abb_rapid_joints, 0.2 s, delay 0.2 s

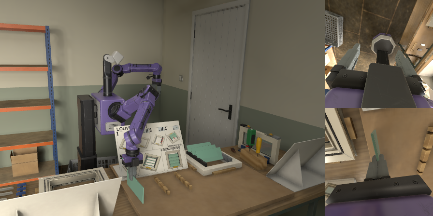R joints 144 43 -98 99 70 -67 -28, -2 -693 95, 0 0 -100, 100 6 0, 4. L joints 152 20 38 76 4 -111 65, 523 181 370, 0 0 -100, 0 -100 0, 94. Torso joints 748. Base. Camera -380 -1768 708, 43 87 -22, 90 -44 3
T_ROB_R: MoveAbsJ [143.7,43.0,-98.2,98.6,70.3,-67.0,-28.0], vmax, fine, tool0;
T_ROB_R: g_MoveTo 4.4;
T_ROB_L: MoveAbsJ [151.6,20.1,38.4,76.0,3.9,-111.1,65.0], vmax, fine, tool0;
T_ROB_L: g_MoveTo 94.0;
Set_torso [748.1];
Set_base [0.0,0.0,0.0];

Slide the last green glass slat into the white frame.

T_ROB_R: MoveAbsJ [138.6,27.3,-94.0,107.7,73.0,-67.1,-11.9], vmax, fine, tool0;
T_ROB_R: g_MoveTo 0.0;
T_ROB_L: MoveAbsJ [151.4,20.1,38.3,75.9,3.9,-111.0,64.9], vmax, fine, tool0;
